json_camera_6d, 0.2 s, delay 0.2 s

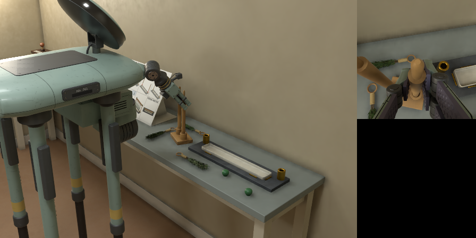R 28 -72 1911, 57 56 60, 49 35 -80, 16. Base. Camera 892, 1 -92 -40
{"arm": {"position": [0.028, -0.072, 1.911], "rotation": [0.655, -0.752, 0.076, 0.491, 0.348, -0.799], "gripper": 0.016}, "base": [0.000, 0.000, 0.000]}

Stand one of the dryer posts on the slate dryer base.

{"arm": {"position": [0.028, -0.100, 1.899], "rotation": [0.656, -0.751, 0.072, 0.491, 0.352, -0.797], "gripper": 0.011}, "base": [0.000, 0.000, 0.000]}
